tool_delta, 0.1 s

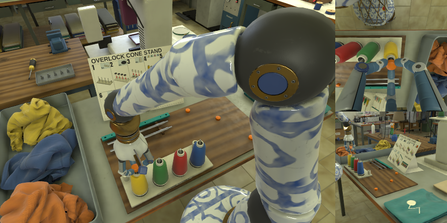R -104 554 328, 0 100 0, -100 0 5, 18, tips 0 -17 146, 15 9 146, -14 8 146. Base. Camera 732, -1 70 72, 100 1 0

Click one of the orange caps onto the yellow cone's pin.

R500500501500500500485t500506497i492495496m508495496 B500500500
